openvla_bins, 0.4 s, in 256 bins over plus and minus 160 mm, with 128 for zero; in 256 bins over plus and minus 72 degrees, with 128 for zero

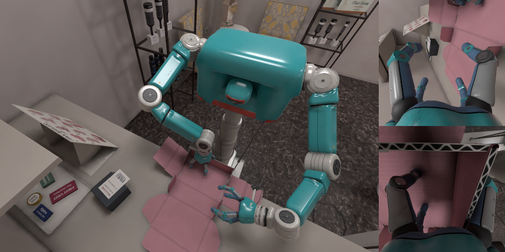R 64 200 905, -3 66 75, 96 -19 20, 96, tips 0 -55 123, 55 0 123, 0 55 123, -53 0 123. L 117 282 644, -82 -7 56, 57 -13 81, 96, tips 0 55 123, 55 0 123, 0 -54 123, -54 0 123. Base. Camera 1696, 1 -62 -79

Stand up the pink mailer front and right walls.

128 128 128 128 128 128 190 128 129 129 128 128 128 128 128 129 126 128 128 118 132 115 157 104 121 194 128 128 128 128 128 128 128 128 128 128 128 128 128 128 128
